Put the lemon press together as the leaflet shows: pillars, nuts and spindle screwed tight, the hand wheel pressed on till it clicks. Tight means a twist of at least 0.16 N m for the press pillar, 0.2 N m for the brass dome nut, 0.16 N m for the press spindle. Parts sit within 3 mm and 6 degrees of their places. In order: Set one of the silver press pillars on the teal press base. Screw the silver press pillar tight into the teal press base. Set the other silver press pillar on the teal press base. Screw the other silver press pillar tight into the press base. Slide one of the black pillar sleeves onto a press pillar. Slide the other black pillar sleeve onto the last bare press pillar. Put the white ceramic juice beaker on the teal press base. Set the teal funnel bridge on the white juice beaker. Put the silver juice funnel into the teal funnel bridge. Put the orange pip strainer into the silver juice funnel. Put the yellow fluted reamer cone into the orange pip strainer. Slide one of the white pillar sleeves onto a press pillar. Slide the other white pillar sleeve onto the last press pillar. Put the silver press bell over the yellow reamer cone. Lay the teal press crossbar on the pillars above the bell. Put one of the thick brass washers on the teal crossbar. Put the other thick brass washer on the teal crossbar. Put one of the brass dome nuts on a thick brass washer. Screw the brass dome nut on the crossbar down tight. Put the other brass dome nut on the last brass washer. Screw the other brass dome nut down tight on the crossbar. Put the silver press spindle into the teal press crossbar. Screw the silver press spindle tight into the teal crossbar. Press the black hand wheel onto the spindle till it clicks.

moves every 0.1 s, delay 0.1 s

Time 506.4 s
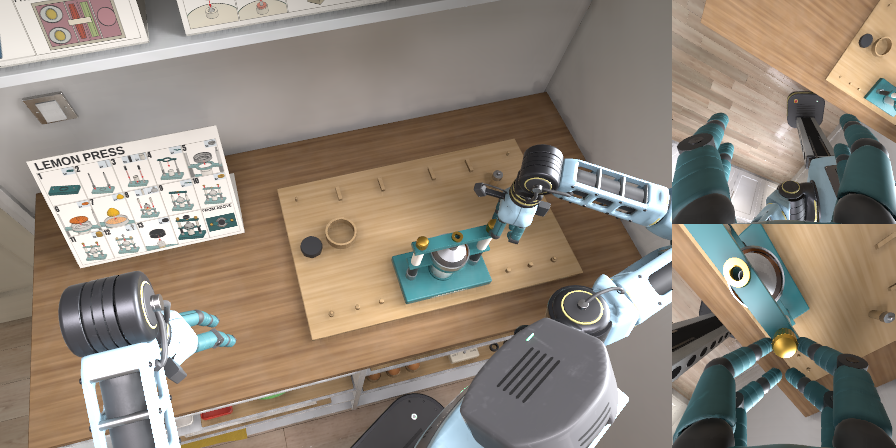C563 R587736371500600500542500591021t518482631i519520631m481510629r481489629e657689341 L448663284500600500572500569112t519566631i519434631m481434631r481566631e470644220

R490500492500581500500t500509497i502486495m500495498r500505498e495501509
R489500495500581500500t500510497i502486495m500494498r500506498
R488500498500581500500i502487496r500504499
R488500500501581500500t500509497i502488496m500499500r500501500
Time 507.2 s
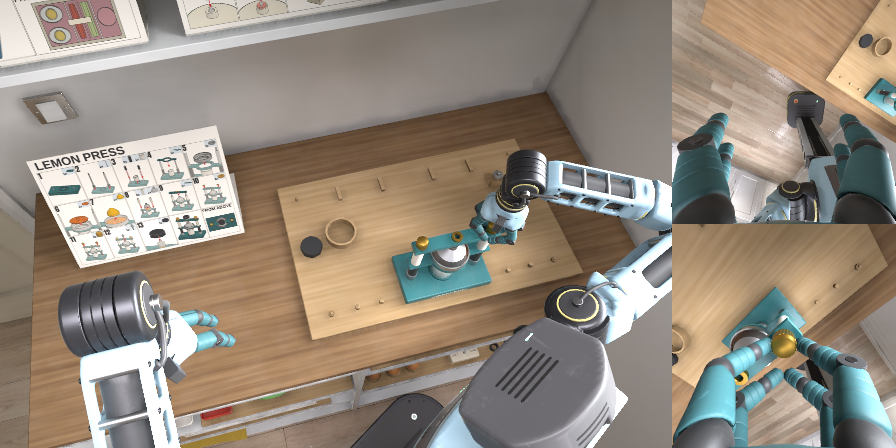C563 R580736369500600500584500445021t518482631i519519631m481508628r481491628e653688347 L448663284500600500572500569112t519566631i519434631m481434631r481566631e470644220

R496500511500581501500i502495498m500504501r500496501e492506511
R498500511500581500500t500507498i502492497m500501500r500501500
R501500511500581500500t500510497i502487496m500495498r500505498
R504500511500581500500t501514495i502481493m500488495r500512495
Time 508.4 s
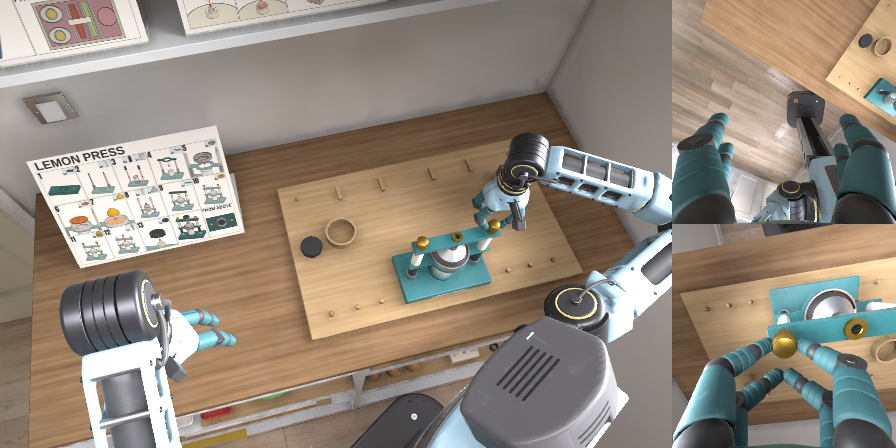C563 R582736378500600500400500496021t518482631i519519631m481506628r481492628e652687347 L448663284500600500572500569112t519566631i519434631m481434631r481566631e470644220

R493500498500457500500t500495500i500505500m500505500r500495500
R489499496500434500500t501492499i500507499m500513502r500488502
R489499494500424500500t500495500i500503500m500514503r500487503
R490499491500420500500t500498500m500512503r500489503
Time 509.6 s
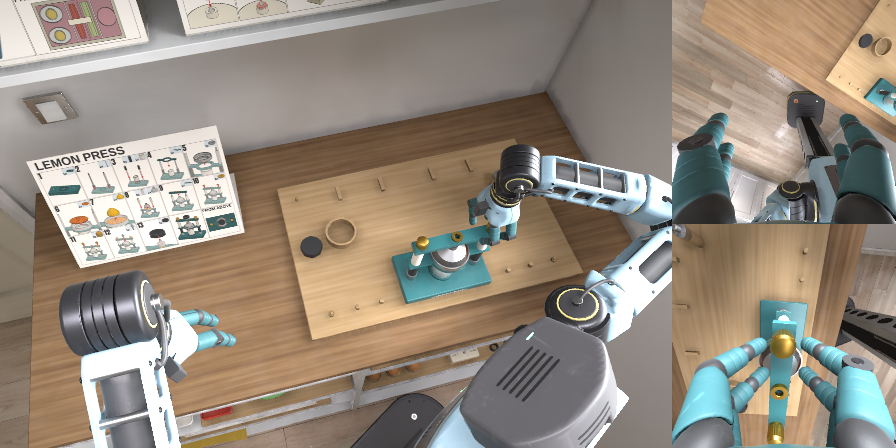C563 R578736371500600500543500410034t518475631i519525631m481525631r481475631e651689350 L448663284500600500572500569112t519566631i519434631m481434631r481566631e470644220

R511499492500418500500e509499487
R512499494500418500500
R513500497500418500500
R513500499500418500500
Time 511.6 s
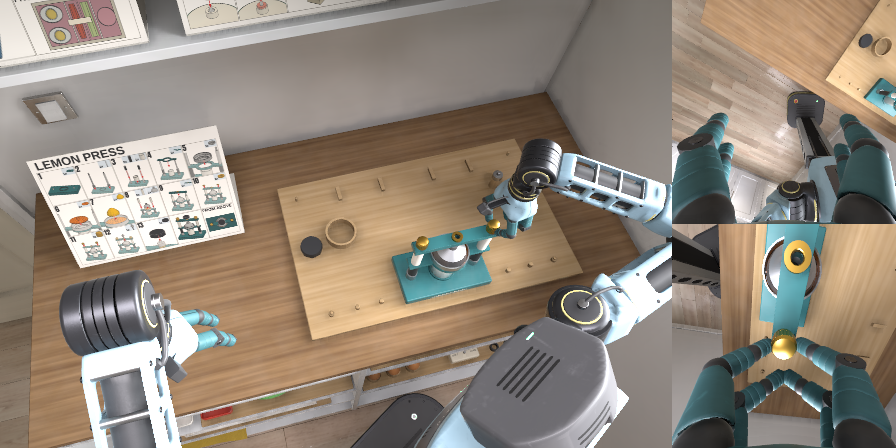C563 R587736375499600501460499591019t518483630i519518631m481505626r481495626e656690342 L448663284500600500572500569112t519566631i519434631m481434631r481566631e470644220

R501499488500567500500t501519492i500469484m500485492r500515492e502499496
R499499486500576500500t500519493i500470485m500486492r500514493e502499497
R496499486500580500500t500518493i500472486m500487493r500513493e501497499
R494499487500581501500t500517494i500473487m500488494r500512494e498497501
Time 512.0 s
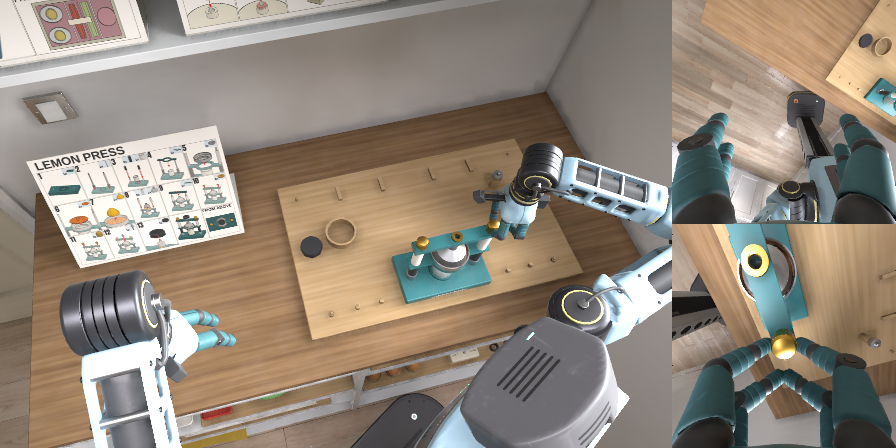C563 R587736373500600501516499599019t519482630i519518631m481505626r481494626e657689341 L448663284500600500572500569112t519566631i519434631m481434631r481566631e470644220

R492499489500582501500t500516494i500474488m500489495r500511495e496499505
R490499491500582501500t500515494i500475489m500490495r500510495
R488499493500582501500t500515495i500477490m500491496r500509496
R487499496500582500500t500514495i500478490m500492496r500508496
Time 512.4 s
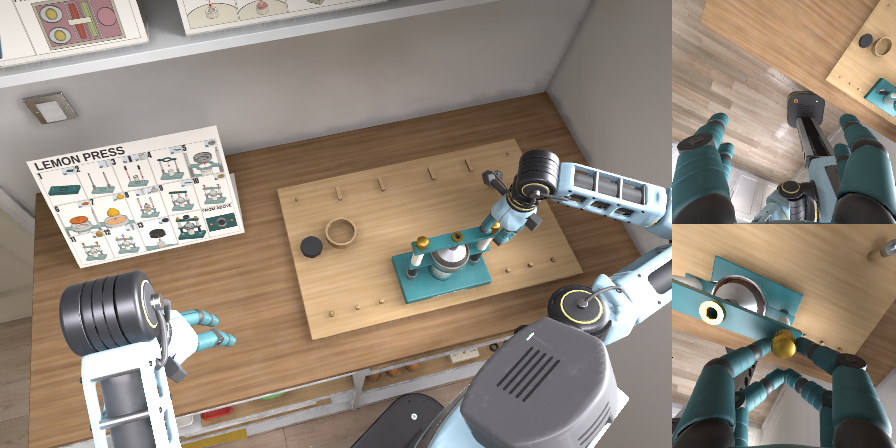C563 R585736369500600501585499552020t518482630i519518631m481505627r481494627e656689342 L448663284500600500572500569112t519566631i519434631m481434631r481566631e470644220

R487499499500582500500t500513496i500479491m500493497r500507497
R488499502500582500500i500480492m500494497r500506497
R489499505500583500500t500512496m500495497r500505497
R490500507501583500500t500511496i500482493m500496498r500504498
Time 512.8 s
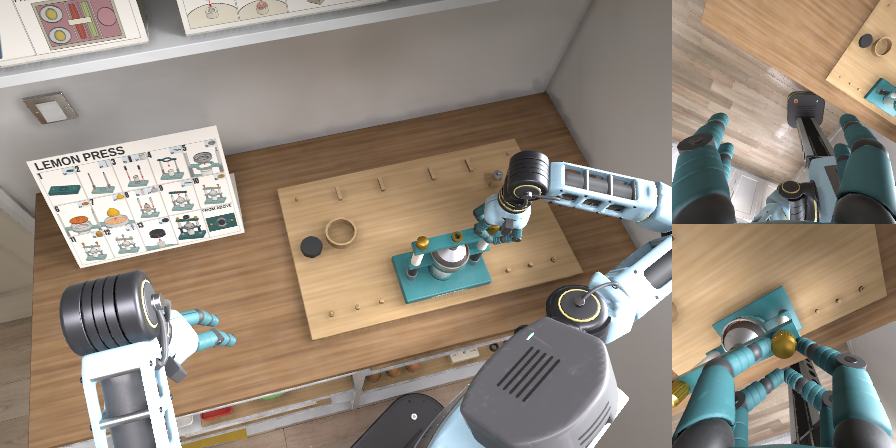C563 R581736369501600500595499469020t518482631i519518631m481506627r481494627e653688346 L448663284500600500572500569112t519566631i519434631m481434631r481566631e470644220

R492500509501582500500i500483493m500497498e492505513
R495500510501582500500t500510497i500483494m500497499r500503499e493506511
R497499511501582500500
R500499512500582500500
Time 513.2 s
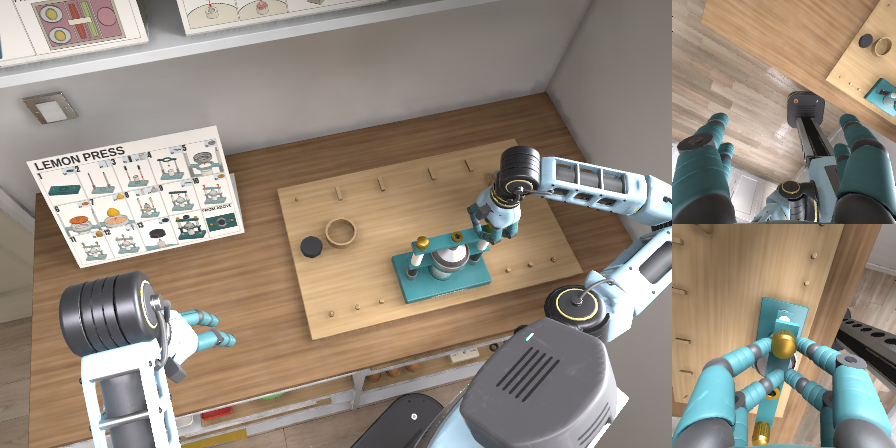C563 R578737372501600500537500407020t518482631i519518631m481506627r481494627e651689350 L448663284500600500572500569112t519566631i519434631m481434631r481566631e470644220

R503499511500582501500
R506500510500582501500
R508500509501582500500t500509497i500484494m500498499r500502499
R510500507500582500500i500485494m500499499r500501499e504497494
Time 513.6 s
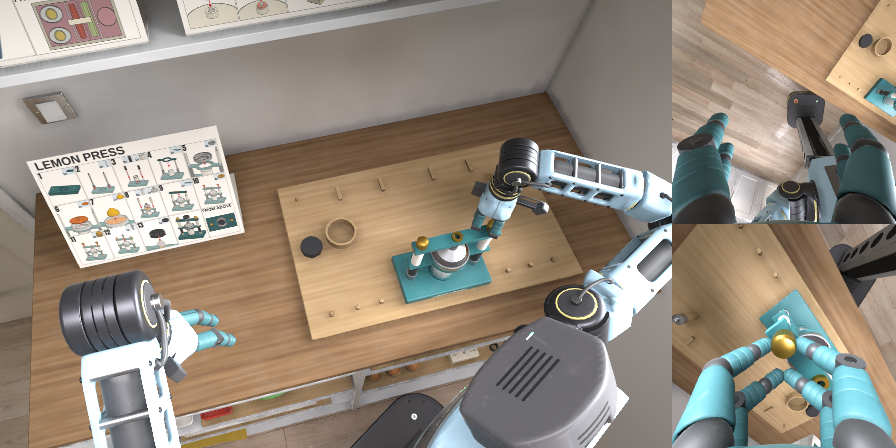C563 R578737375500600500452500412020t518482631i519518631m481506627r481493627e650689351 L448663284500600500572500569112t519566631i519434631m481434631r481566631e470644220

R512499505500582500500i500486495r500501500
R512499502500578500500t500507498i500489496
R510499501500557500500t500502499i500496499m500499500r500501500
R505499499500529500500t500499500i500501500m500501500r500499500
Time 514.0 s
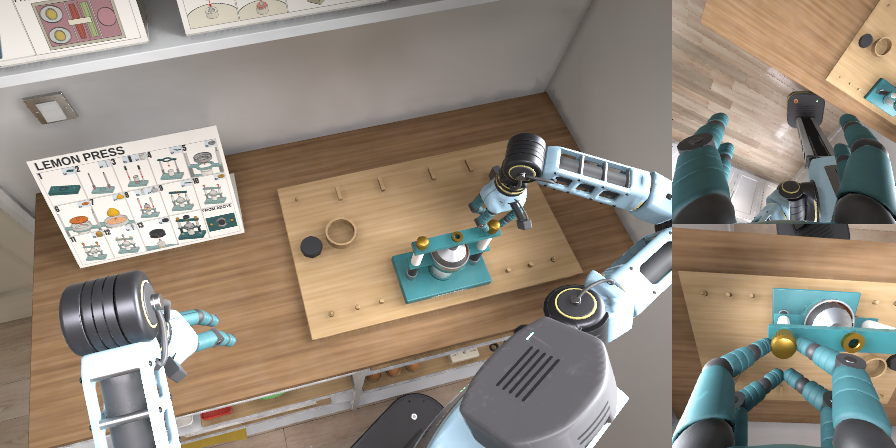C563 R581737378500600499402500479021t518482631i519518631m481507627r481493627e652688348 L448663284500600500572500569112t519566631i519434631m481434631r481566631e470644220

R499499499501490500500t500497500i500503500m500503500r500497500
R493500498501457500500t500495500i500504499m500505500r500495500
R490500496500434500500t500492500i500506499m500513502r500488502
R489500494500424500500t500496500i500504500m500514503r500487503
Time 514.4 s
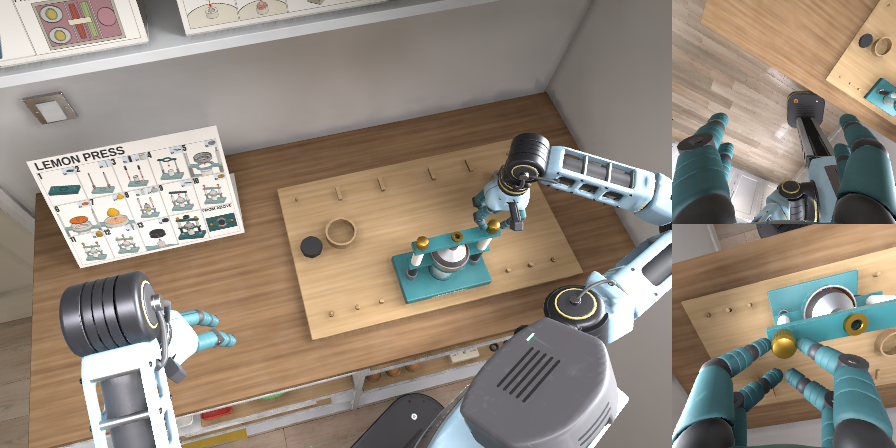C563 R582736378500600500401500489027t518478631i519522631m481509627r481490628e652687348 L448663284500600500572500569112t519566631i519434631m481434631r481566631e470644220

R490500491500420500500m500512503r500489503
R491499489500419500500r500493502e494508509
R494499487500419500500m500504501r500496501
R496499486500419500500
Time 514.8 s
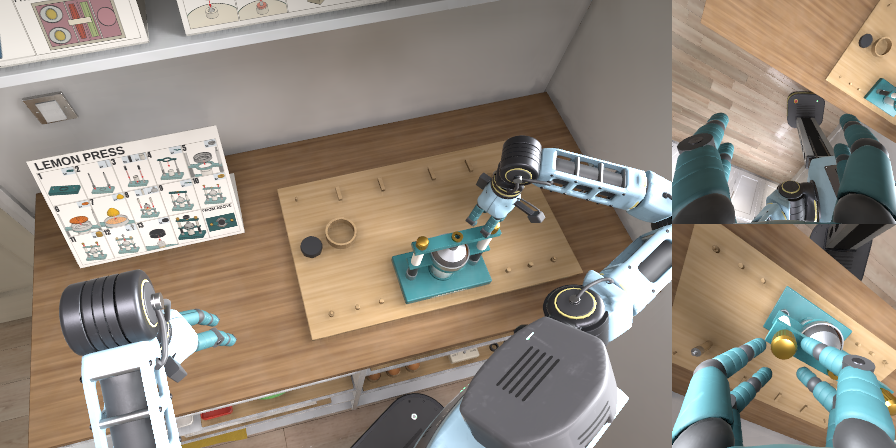C563 R579737376500600500441500420035t518474631i519526631m481523630r481478631e651689350 L448663284500600500572500569112t519566631i519434631m481434631r481566631e470644220

R499500486500418500500r500498500
R502500486500418500500t501501500
R505499487500418500500
R508499488500418500500e507499490
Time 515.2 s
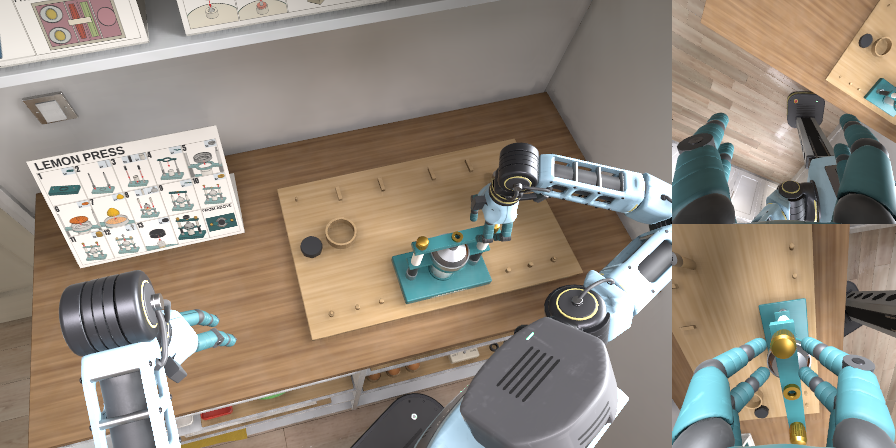C563 R578737372500600500523500403035t518474631i519526631m481524631r481475631e651689350 L448663284500600500572500569112t519566631i519434631m481434631r481566631e470644220

R509499489500418500500
R511500491500419500500
R512500494500419500500
R513500497500419500500
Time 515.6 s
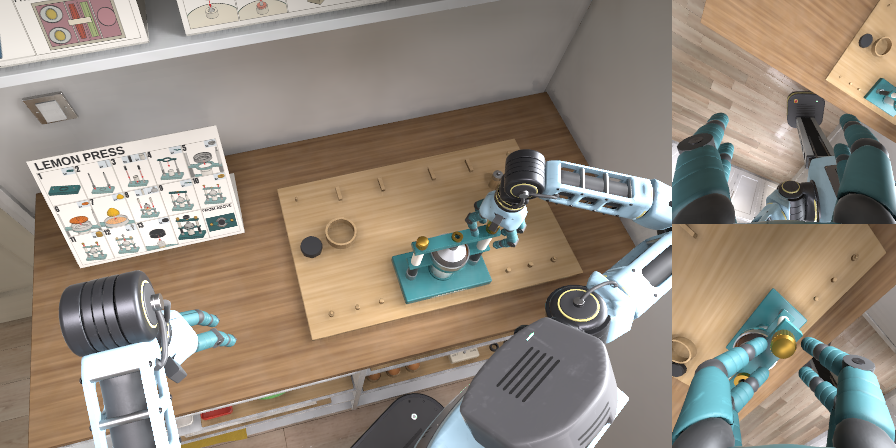C563 R580737369500600500589500455034t519475631i519526631m481524631r481475631e653689347 L448663284500600500572500569112t519566631i519434631m481434631r481566631e470644220

R513499500500418500500e508500487
R513499503500418500500e506501489
R512499505500418500500e506504491
R510500507500418500500
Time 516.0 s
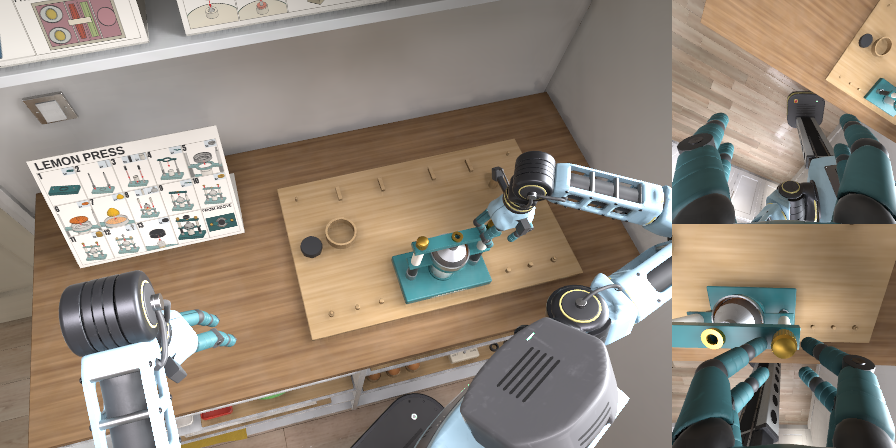C563 R584737369500600500592500539034t519475631i519526631m481524631r481475631e656688342 L448663284500600500572500569112t519566631i519434631m481434631r481566631e470644220

R508499509500418500500
R506499511500418500500t500504500i500495500m500496500r500505500
R503499512500418500500
R501500511500422500500t500504500i500495500m500496500
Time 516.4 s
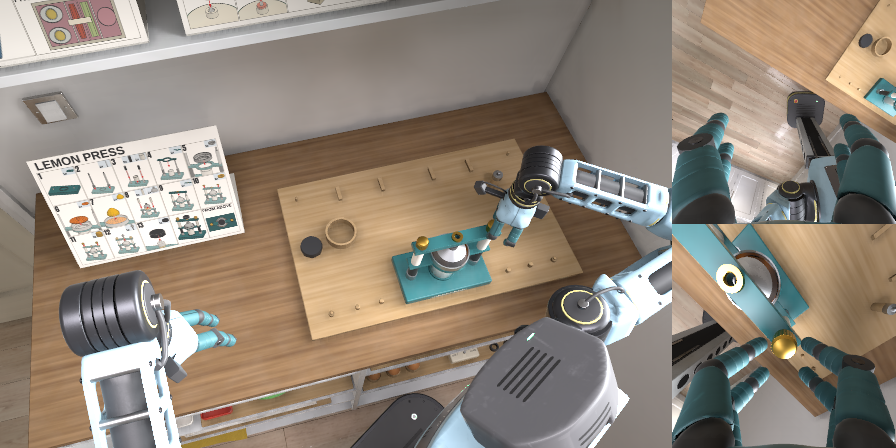C563 R587737372500600500530500595033t519476631i519525631m481524631r481476631e657689341 L448663284500600500572500569112t519566631i519434631m481434631r481566631e470644220

R499500508500442500500t500504500i500495500m500496500r500505500
Rt500504500i500495500m500496500r500504500
Rt500506498i500490496m500491497r500509497
R500499499501495500500t500519491i500470485m500472486r500527486
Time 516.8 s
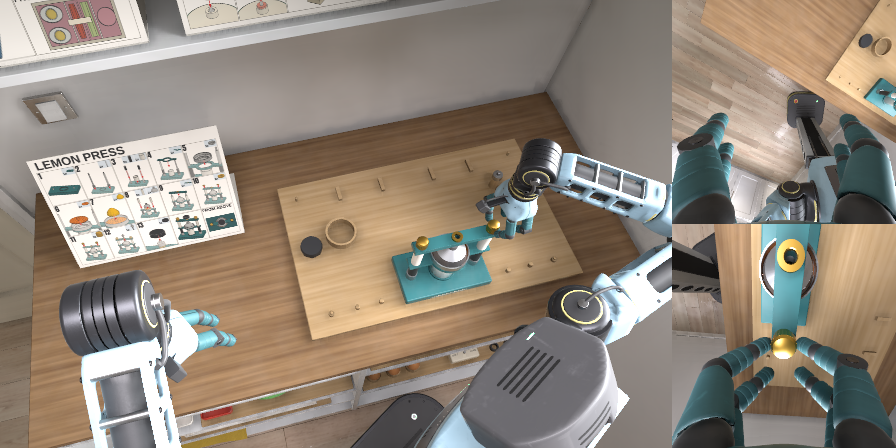C563 R587737375499600500463500593024t519480631i519520632m481519631r481482631e656690342 L448663284500600500572500569112t519566631i519434631m481434631r481566631e470644220

Rt500529484i500457471m500461474r500539473
Rt499527485i500459473m500470479r500530479
R501499498500504500500t499522489i500464478m500480487r500520487e500504501
R502499495500524500500t499518492i500468483m500485492r500515492
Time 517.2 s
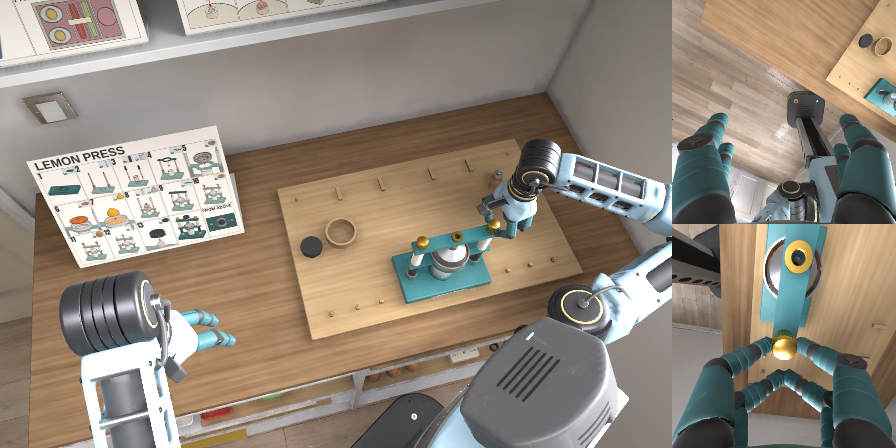C563 R587737375500600500459500591019t519483630i519518631m481505625r481495625e656690342 L448663284500600500572500569112t519566631i519434631m481434631r481566631e470644220

R503499492500548500500t500520491i500466481m500483490r500517490
R502499488500567500500t500515494i500474487m500490495r500511495
R500499487500576500500i500473487r500511494
R497499486500580500500t500517493i500471485m500487493r500514492e500498499
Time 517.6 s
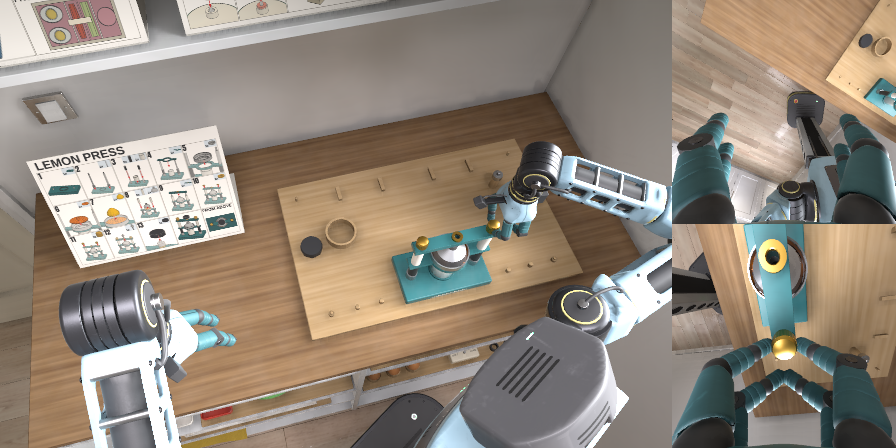C563 R587737373500600500495500600019t518483630i519518631m481505626r481495626e656689341 L448663284500600500572500569112t519566631i519434631m481434631r481566631e470644220

R494499488500581500500t500519492i500468483m500484491r500516490
R492499489500582501500
R490499491500582501500t501518492i500469483m500485491r500516491
R489499493500582501500
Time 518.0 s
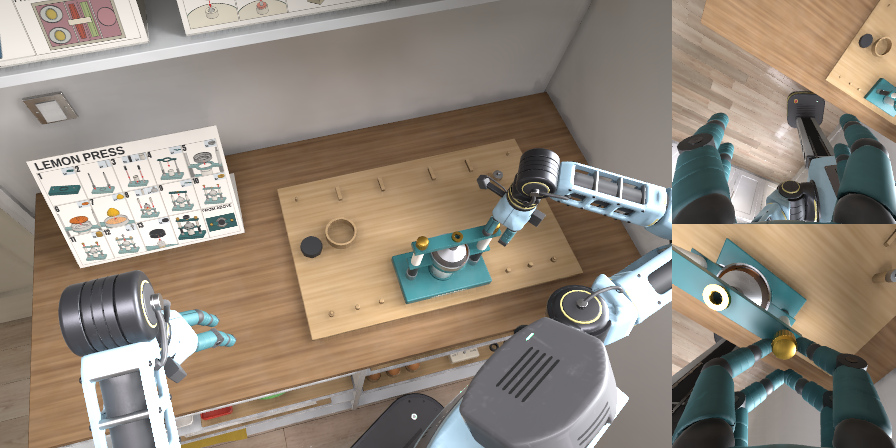C563 R586737370500600501572499569019t518483630i519518631m481505626r481495626e656689341 L448663284500600500572500569112t519566631i519434631m481434631r481566631e470644220

R488499496500582500500
R487499499500582500500e492504516
R488499502500583500500
R489499505501583500500
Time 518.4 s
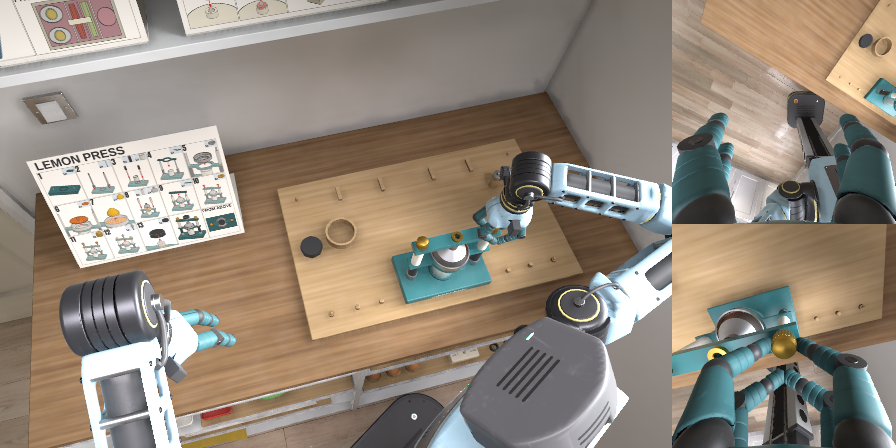C563 R582737369500600500599500490019t519482630i519518630m481505626r481495626e654688345 L448663284500600500572500569112t519566631i519434631m481434631r481566631e470644220

R490499507501582500500
R492499509501582500500
R495499510501582500500
R498499511500582500500
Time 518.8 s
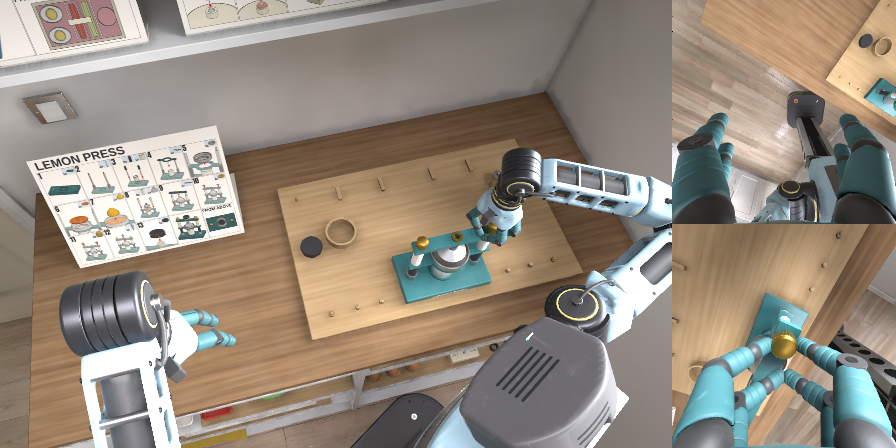C563 R579737371501600500556500417019t519482630i519518631m481505626r481495626e651689349 L448663284500600500572500569112t519566631i519434631m481434631r481566631e470644220

R500499511500582500500e497502505
R503499511500582500500e500503502
R506499510501582500500
R508499509501582500500
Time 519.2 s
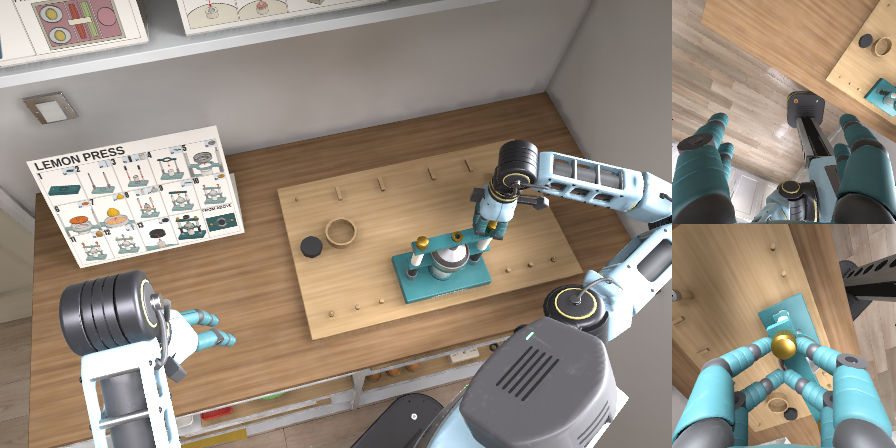C563 R578737375500600499473499404019t519482630i519518630m481505626r481495626e650689351 L448663284500600500572500569112t519566631i519434631m481434631r481566631e470644220

R510499507501582500500
R512499505500582500500
R512499502500578500500t500514495i500476489m500489494r500512494
R509499500500557500500t500505498i500491497m500496498r500504498
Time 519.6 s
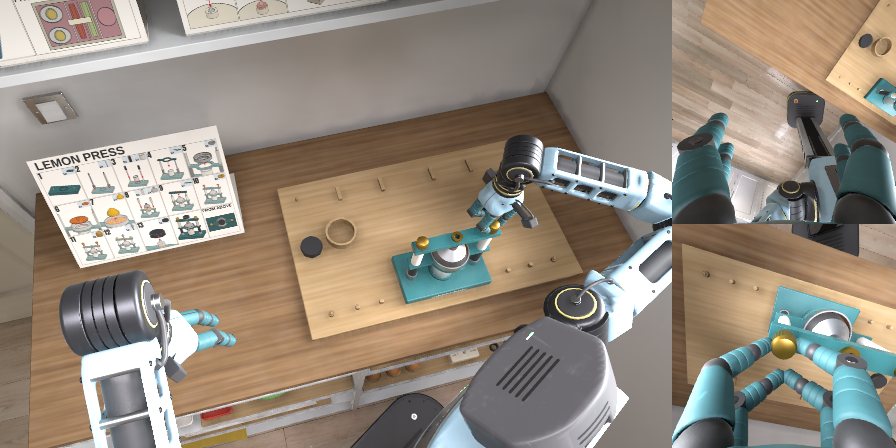C563 R581737378500600500409500459019t519482630i519518630m481505626r481495626e651688349 L448663284500600500572500569112t519566631i519434631m481434631r481566631e470644220

R505499499500529500500t500499500i500501500m500501500r500499500
R498499499500490500500t500497500i500503500m500503500r500497500
R493499498500456500500t500495500i500505500m500505500r500495500e496509509
R490499496500433500500t500493501i500505500m500512503r500488503
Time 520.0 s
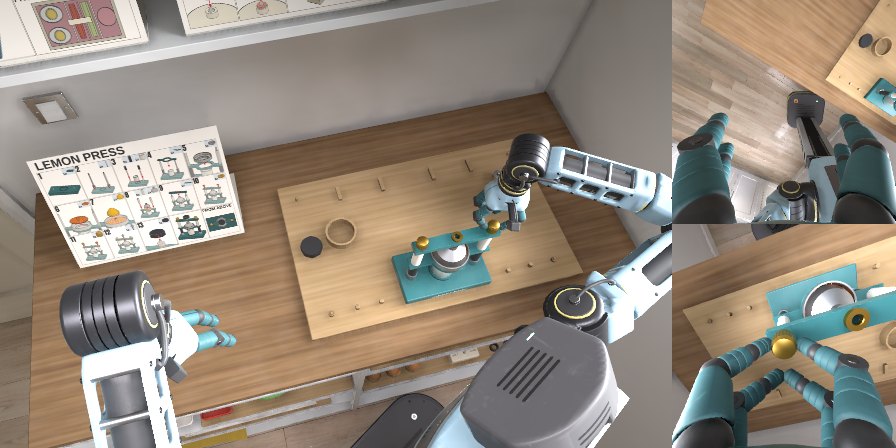C563 R583737378500600500400500501024t519480630i519520631m481507626r481493627e652686347 L448663284500600500572500569112t519566631i519434631m481434631r481566631e470644220

R489499494500423500500m500513504r500487504
R490499491500419500500t500499501i500502500m500512504r500488504
R491500488500418500500m500508502r500492502
R494500487500417500500m500505501r500495501
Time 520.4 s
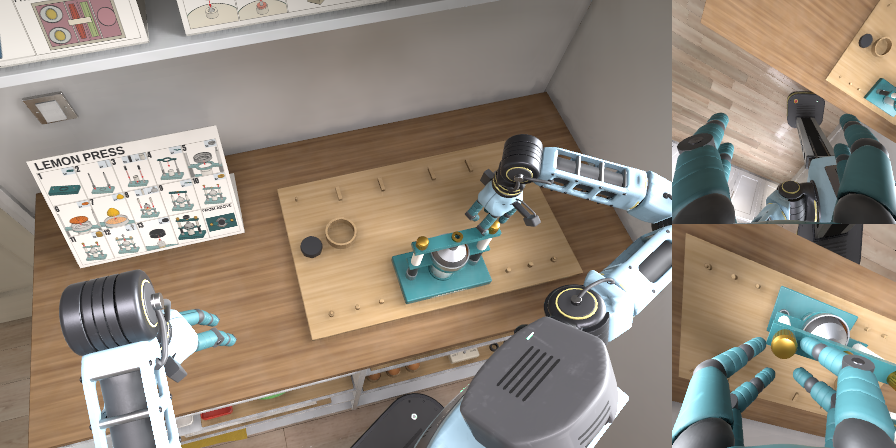C563 R579737377500600499425500433034t519474631i519525631m481519630r481481630e651689350 L448663284500600500572500569112t519566631i519434631m481434631r481566631e470644220

R497499486500417500500
R500499486500417500500t499500500r500498500
R502499486500417500500e505501495
R505500486500417500500t500499500m500501500e506500492
